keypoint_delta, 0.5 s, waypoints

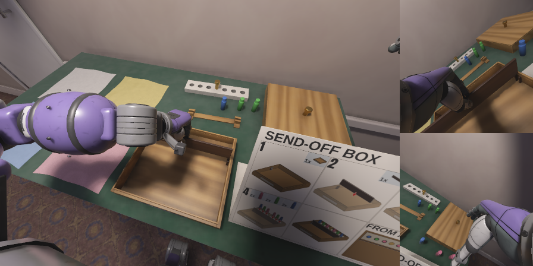R 309 123 203, 0 100 0, 31 0 95, 96, tips 15 -12 123, 21 106 124, 4 106 125, -13 107 122. L -50 410 266, 4 100 3, -40 4 -92, 1, tips 15 -37 124, 20 -54 126, 4 -53 125, -12 -51 122. Base. Head 18 55. Camera 1292, 0 82 57, 100 0 0

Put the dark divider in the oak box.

R500500500 L499511499505499505501499497t500484495i500511496m500502499r500502499 B500500500
